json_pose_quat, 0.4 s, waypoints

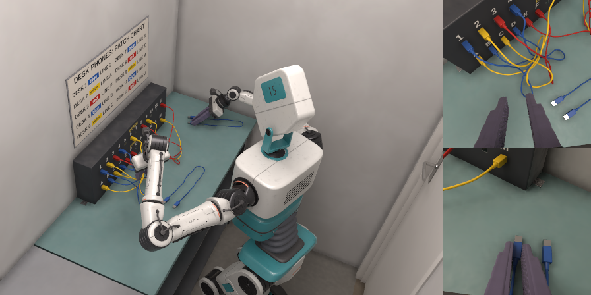R 671 -209 17, 47 49 -73, 72 -69 0, 14. L 396 347 214, 40 -9 -91, -20 -98 0, 28. Camera -560 1135 1472, 46 -59 -66, -72 -68 12
{"right": {"position": [0.671, -0.209, 0.017], "rotation": [0.145, -0.856, -0.364, -0.337], "gripper": 0.014}, "left": {"position": [0.396, 0.347, 0.214], "rotation": [0.023, 0.973, -0.099, 0.206], "gripper": 0.028}}

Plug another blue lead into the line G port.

{"right": {"position": [0.671, -0.209, 0.029], "rotation": [0.144, -0.858, -0.360, -0.336], "gripper": 0.000}, "left": {"position": [0.396, 0.347, 0.213], "rotation": [0.020, 0.973, -0.092, 0.209]}}
